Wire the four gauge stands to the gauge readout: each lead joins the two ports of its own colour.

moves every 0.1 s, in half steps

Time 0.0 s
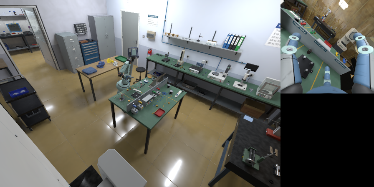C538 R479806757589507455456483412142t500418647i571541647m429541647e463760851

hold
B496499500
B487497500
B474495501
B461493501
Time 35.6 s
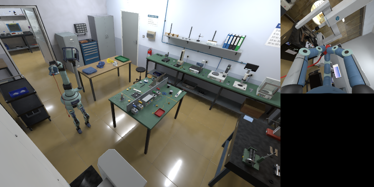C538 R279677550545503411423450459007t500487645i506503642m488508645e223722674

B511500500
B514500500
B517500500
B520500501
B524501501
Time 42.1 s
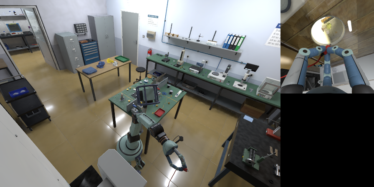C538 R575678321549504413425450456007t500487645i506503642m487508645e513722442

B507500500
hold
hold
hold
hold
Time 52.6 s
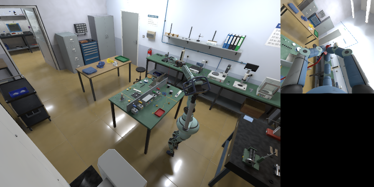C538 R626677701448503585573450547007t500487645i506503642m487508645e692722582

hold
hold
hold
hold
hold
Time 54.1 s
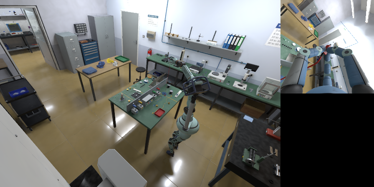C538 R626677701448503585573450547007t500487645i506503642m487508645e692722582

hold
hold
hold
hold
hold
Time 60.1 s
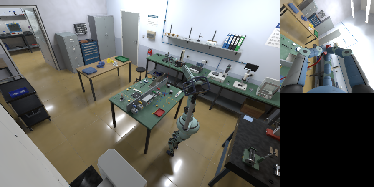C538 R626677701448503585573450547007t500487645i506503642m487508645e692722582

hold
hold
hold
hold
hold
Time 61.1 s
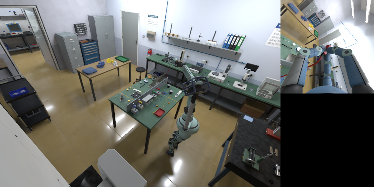C538 R626677701448503585573450547007t500487645i506503642m487508645e692722582

hold
hold
hold
hold
hold
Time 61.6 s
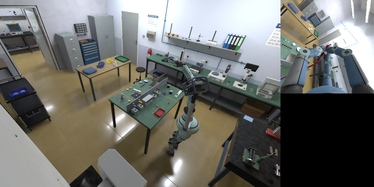C538 R626677701448503585573450547007t500487645i506503642m487508645e692722582

hold
hold
hold
hold
hold
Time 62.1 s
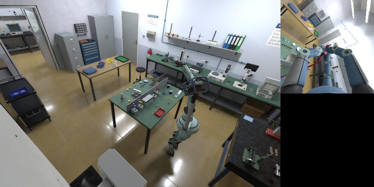C538 R626677701448503585573450547007t500487645i506503642m487508645e692722582

hold
hold
hold
hold
hold
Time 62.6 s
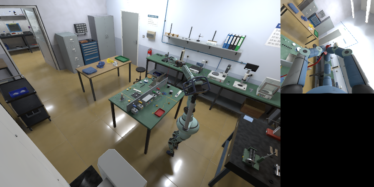C538 R626677701448503585573450547007t500487645i506503642m487508645e692722582

hold
hold
hold
hold
hold
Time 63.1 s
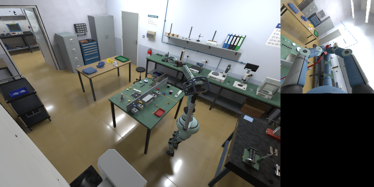C538 R626677701448503585573450547007t500487645i506503642m487508645e692722582

hold
hold
hold
hold
hold
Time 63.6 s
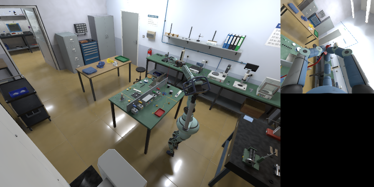C538 R626677701448503585573450547007t500487645i506503642m487508645e692722582

hold
hold
hold
hold
hold
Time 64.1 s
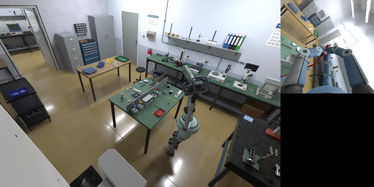C538 R626677701448503585573450547007t500487645i506503642m487508645e692722582

hold
Rm505493497
hold
hold
hold
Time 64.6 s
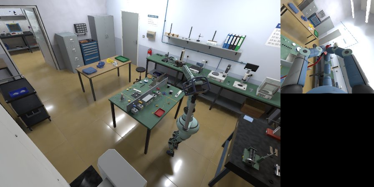C538 R626677701448503585573450547007t500487645i506503642m487508646e692722582

hold
hold
hold
hold
hold
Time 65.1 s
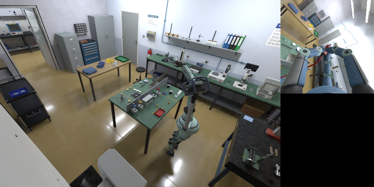C538 R626677701448503585573450547007t500487645i506503642m487508646e692722582

hold
hold
hold
hold
R498500498
R494500494
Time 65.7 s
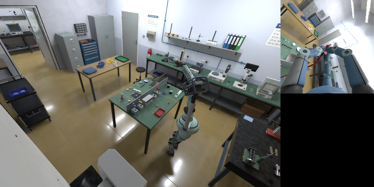C538 R626678701448503585573450547007t500487645i506503642m487508646e692722582

R481504481498498500500
R468506466496496500500
R447510443496492500500
R433514431494490500500
R437512435496490500500i499500500m507493496
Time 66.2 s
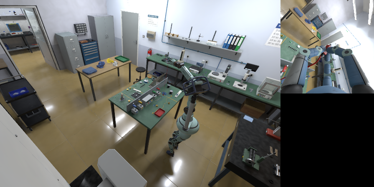C538 R614680689444506582571452552007t500487645i506503642m487508646e693722578

R449508450496492500500t500508496i497499499m508492495
R458508458496492502500t500506497i499500500m507493496
R458508458498492502500i503501502m505493497
R458508456498492500500i501501501m507492495
R458508456498492500500t500508496i499499500m509491494
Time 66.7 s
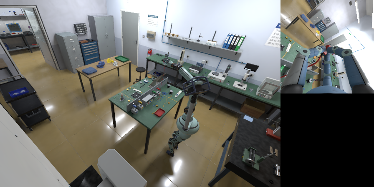C538 R602682676438507578567454558008t500487645i506504643m487508646e695721575

R456510456498492502500t500507497m508493496
R458510458500492502500t500505498i502501501m505494497
R458510458500492500500t500507497i501500500m507492496
R458512456498492500500t500508496i499499499m509491494
R458514458498492500500t500507496m507493495
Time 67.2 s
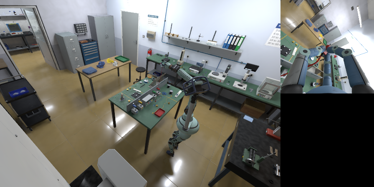C538 R590685665433507574564455563007t500487645i506503643m487508646e696721575

R458516456500492500500t500505497i499500499m505494496
R449522446500490500500t500506497i501501501m506492496
R439530437498488500500t500508496i499500500m507491495
R437534435500488498500t500509496i498499499m509490494
R441536439500488496500
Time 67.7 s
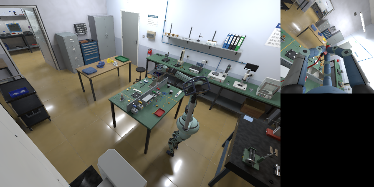C538 R576691649427508568558455568007t500487645i506503643m487508645e695721576

R445540441500488496500
R447544445500490496500
R449546444500490496500
R449548446500490494500
R453552446500490494500
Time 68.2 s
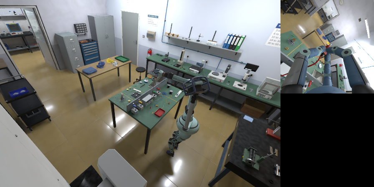C538 R561703634421511560549453573006t500487645i505503642m487508645e692722577

R459558450502490492500
R480566465502490490500
R503574482503492488500i499500500m510490493
R524564497503496488500t499510495i499499500m511489493
R539552512502500490500t499511494i497498499m512488492
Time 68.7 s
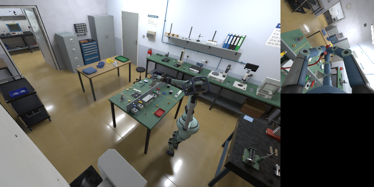C538 R558721626418517555540447575006t500487645i505503642m488508645e694722576

R549550524502502490500t499512493i495497497m514487490
R556554531501504488500t499513493
R564556539501506488500t499512494i497499498m513488491
R568558543499508488500t499513493i496498498m514487490
R558548539500508490500t499513493
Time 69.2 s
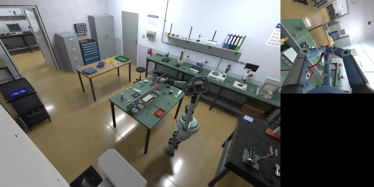C538 R574736635423524559537442573005t500487645i504502642m488508645e706721572

R546536532500508494500i497498498m514486489
R539532528500508494500t499511494i500501500m512488491
R537530528500506494500t499509495i503502502m509489493
R537530528500506494500t499509495
R539530528500508494500
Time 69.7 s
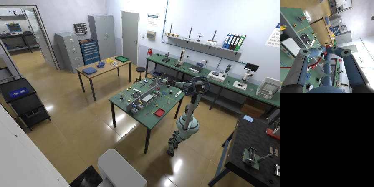C538 R585745643428528563538440570006t500487645i506503643m488507645e710722569

R539530528500508492500t499510495
R539532528498508492500
R537532528498508494500i495497496m510490494
R538532530500508494500t500505498i499499499m505494497
R536534530500508494500t500506497i501501500m506492496
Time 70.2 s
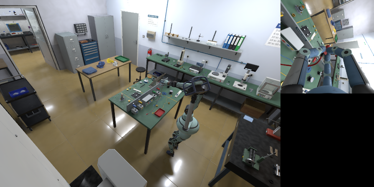C538 R596754651434533568539438568006t500487645i505503642m488508645e712722565

R536534530498508494500t500507496i501501501m508491494
R535534528498508494500t500506497i499500500m506493496
R536536530498508492500i500499500
R534536530498508492500m505494497
R534538530498508494500i503501501m505493496
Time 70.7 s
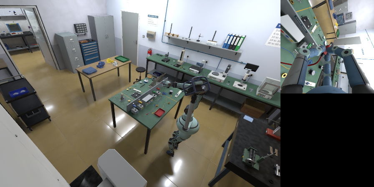C538 R606763660441538571540437566007t500487645i506503643m488508645e711722563

R534540532496508494500i500500499m505494497
R534542534496508492500
R534544534496508492500
R532544534494508492500
R532546534494508492500
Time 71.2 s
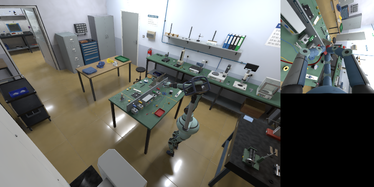C538 R615775669448544573541437566007t500487645i506503642m487508645e706721564

R532548536494506492500
R530548537494506492500
R528544533494506494500
R517528521
hold
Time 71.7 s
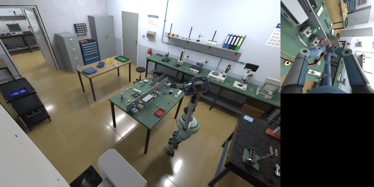C538 R622787678454551573541439568007t500487645i506503642m487508645e700721568

hold
R500500498
hold
hold
R511520515496502498500
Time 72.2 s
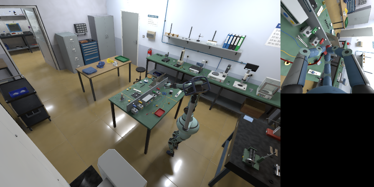C538 R622787678455551573541439568007t500487645i506503642m487508645e700721568

R522542531494504494500
R526550539492506494500
R528550537492506494500
R526550535492504496500
R522550535492502496500
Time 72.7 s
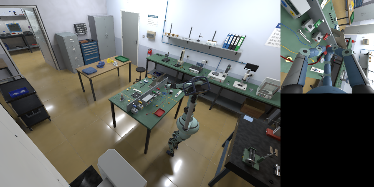C538 R628798686460557572541441570007t500487645i506503642m487508645e694722577

R522552537492502496500
R522554537492502496500
R520554537492502496500
R516552535492502498500
R514552535492502498500
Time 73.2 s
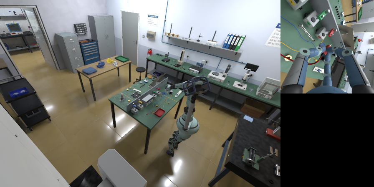C538 R634814697462564567540446574007t500487645i506503642m487508645e688724590

R514552535492500498500
R514554535490500500500
R510552536492500500500
R508556536492498500500
R508554536492498500500
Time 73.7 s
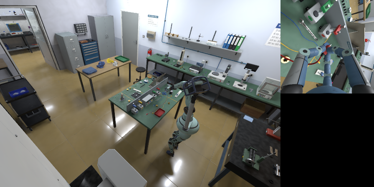C538 R637828705463569562540452578007t500487645i506503642m487508645e683730605

R508554536492498502500
R508556534494498502500
R508556536494498502500
R504552534494498502500
R502552532494498502500
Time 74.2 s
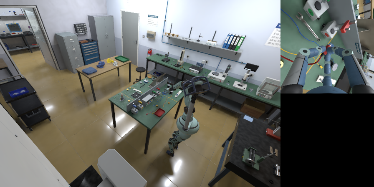C538 R639845716460573556539459582007t500487645i506503642m487508645e681738621

R500552532496498502500
R498552532496496502500
R496552532496496504500
R492562538496496504500
R486572545496494504500
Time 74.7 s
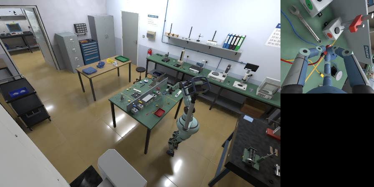C538 R637860725456574551537463585007t500487645i506503642m487508645e679750635

R480578545498494504500i499500500m507493496
R476574543498494504500t500507496i497499499m508491494
R480556533500494504500t500509496i496498498m510490494
R487536521t500510495i495497497m511489492
R495516510502498502500t500509496i499500500m509490494
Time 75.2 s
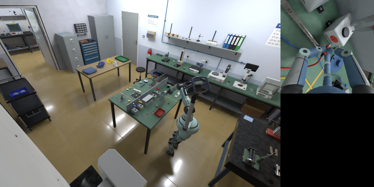C538 R632877734451573547534466588005t500487645i504502641m488508645e677766647

Ri500500501
hold
Ri501500501
R498500500
R492502504502498506500
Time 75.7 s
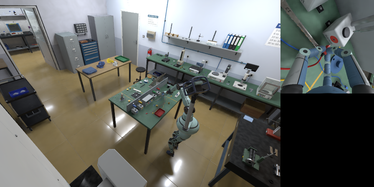C538 R632877735451573548534465588005t500487645i504503642m488508645e677767648

R486502509506498510500
R485502511511498511500
R485500511510498509500
R487500511
R489500511502500502500
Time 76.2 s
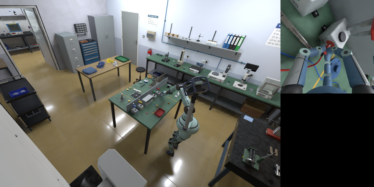C538 R628877737444565551535462586006t500487645i504503642m488508645e676770650

R490500508
R490500508
R492500506t500510494i498499498m511489492
Rt500512493i494496495m513489491
R494500504t500513493i494497496m514487490
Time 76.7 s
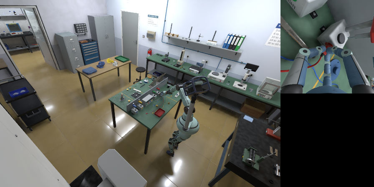C538 R627877738445565552535462586005t500487645i504502642m488507645e676771650

hold
hold
R494504506i496498498
R490504508
R490504508
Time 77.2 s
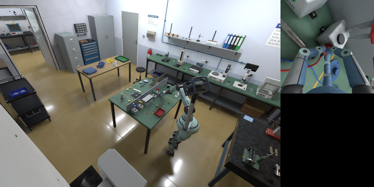C538 R626877739444565552535462586004t500487645i503502641m488507645e675772650

R494504506
R496502504
R498502500t499513493i497499499
R502500498
R502500498
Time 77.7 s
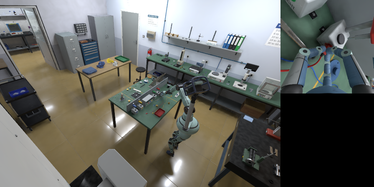C538 R626877739444565552535462586005t500487645i504502641m488507645e676772650

R502500498t499512494i500500501m512488492
Rt499510495i503502502m509490493
hold
hold
R500498500t500505498i499500500m505494497
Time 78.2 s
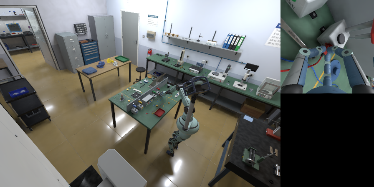C538 R626878739444565552535462586007t500487645i506504643m488508645e676772650

R500498502t500499500i498499499m500499500
Rt500498500i500500499m498501500
R500500500t500496500i503502500m496502500
Rt500494500i509505501m494503500
Rt500493501i511506503m494503501
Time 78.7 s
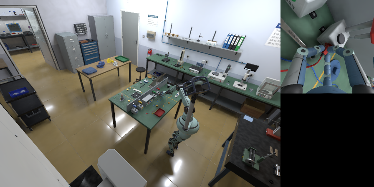C538 R626877739444565552535462586014t500483645i508505643m484510645e676772650

Rt500495501i510506503m497501501
R502498498i507504503
R508488494m500500501
R513474487i504502501
R517462473498498500500i502501501
